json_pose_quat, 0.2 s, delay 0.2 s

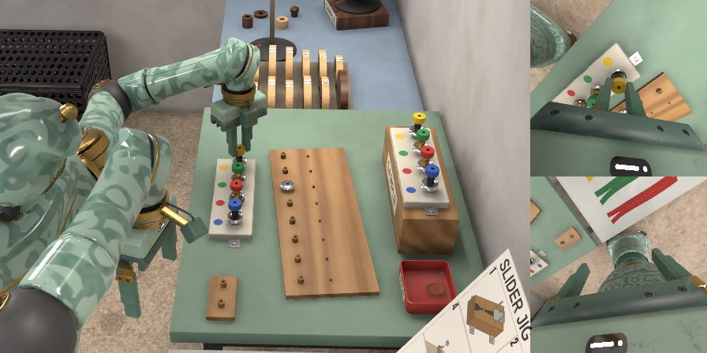R 348 32 231, 0 0 -100, 0 -100 0, 110. L 274 589 71, 0 0 -100, 56 83 0, 24. Base. Camera 746 -656 1014, -25 75 -61, 95 32 1
{"right": {"position": [0.348, 0.032, 0.231], "rotation": [0.000, -1.000, 0.000, 0.000], "gripper": 0.110}, "left": {"position": [0.274, 0.589, 0.071], "rotation": [0.000, 0.295, 0.955, -0.001], "gripper": 0.024}, "base": [0.000, 0.000, 0.000]}

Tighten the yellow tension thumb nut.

{"left": {"position": [0.273, 0.589, 0.072], "rotation": [0.000, -0.058, 0.998, -0.002], "gripper": 0.039}}
